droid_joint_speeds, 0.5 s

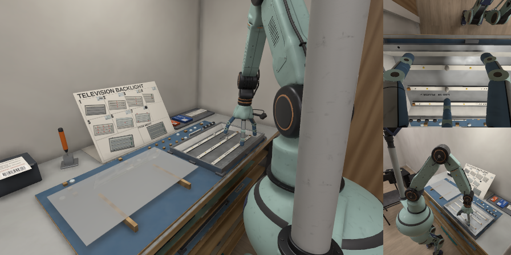R joints 48 28 121 12 26 -118, 264 -311 62, 0 0 -100, 50 87 0, 142, tips 0 -78 148, 69 40 148, -69 40 148. Torso joints 287. Base. Camera -83 498 440, 58 -73 -37, -78 -62 1

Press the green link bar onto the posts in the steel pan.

[-0.02, -0.07, 0.02, -0.03, 0.05, 0.03, 0.00, 0.000, 0.000, 0.000, 0.000, 0.000, 0.000, 0.000, 0.000, 0.000, 0.000, 0.000, 0.000, 0.000]
